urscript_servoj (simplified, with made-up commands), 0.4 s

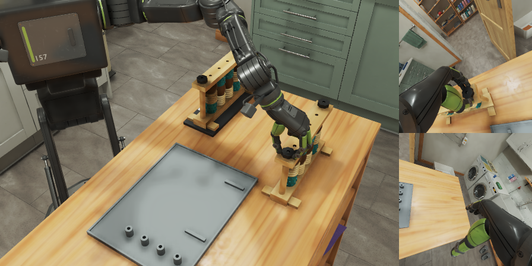R joints 91 33 -55 87 -121 100 -138, 579 -179 341, 0 0 -100, 100 0 0, 96, tips 15 -12 123, 21 106 124, 4 106 125, -13 107 122, -28 104 102. L joints 107 49 -117 61 72 -65 67, 633 489 182, 0 1 -100, -67 -74 -1, 25, tips 16 -26 124, 24 -66 125, 6 -66 126, -10 -40 61, -21 -39 56. Torso joints 454. Base. Camera 1302 27 938, -71 24 -66, 34 94 -2
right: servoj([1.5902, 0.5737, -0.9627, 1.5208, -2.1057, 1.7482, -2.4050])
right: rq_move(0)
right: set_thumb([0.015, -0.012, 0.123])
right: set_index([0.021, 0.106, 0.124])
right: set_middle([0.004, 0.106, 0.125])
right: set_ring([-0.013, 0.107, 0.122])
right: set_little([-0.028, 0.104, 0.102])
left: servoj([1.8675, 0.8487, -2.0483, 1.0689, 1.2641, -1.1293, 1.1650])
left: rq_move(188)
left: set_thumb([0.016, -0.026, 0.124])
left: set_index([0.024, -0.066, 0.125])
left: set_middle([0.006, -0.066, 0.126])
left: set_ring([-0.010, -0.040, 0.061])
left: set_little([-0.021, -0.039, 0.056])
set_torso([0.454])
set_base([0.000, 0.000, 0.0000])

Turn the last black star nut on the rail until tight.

right: servoj([1.5883, 0.5741, -0.9637, 1.5195, -2.1072, 1.7455, -2.4061])
left: servoj([1.7735, 0.9853, -1.8524, 1.0144, 1.6171, -0.8842, 0.1769])
left: rq_move(228)
left: set_thumb([0.016, -0.042, 0.119])
left: set_index([0.023, -0.058, 0.123])
left: set_middle([0.005, -0.056, 0.123])
left: set_ring([-0.010, -0.041, 0.057])
left: set_little([-0.021, -0.041, 0.052])
set_base([0.000, 0.000, 0.0002])
